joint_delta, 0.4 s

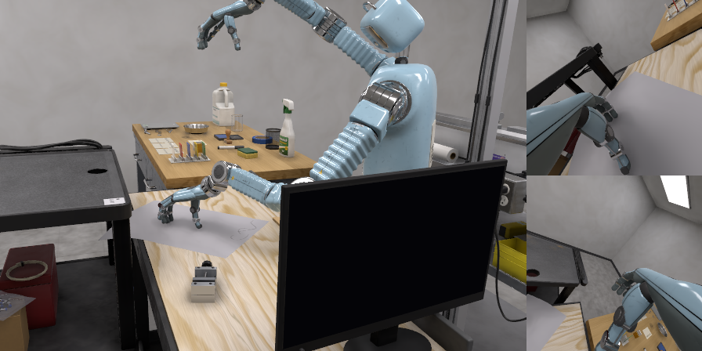R joints 125 34 -73 67 -102 87 -120, 590 62 554, 0 0 -100, 100 0 0, 108, tips 16 23 126, 25 155 127, 7 155 127, -11 156 122, -28 156 103. L joints 22 37 -19 89 21 -52 28, 605 262 16, 1 0 -100, -100 -1 -1, 93, tips 16 -35 127, 25 -143 127, 7 -145 127, -11 -144 122, -28 -147 106. Torso joints 486. Camera -170 1415 562, 39 -88 -27, -91 -41 3

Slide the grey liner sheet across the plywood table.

R500499500498500500499500 L503408527506302376657499t500501500i500500500m499501501r500500500l500500500
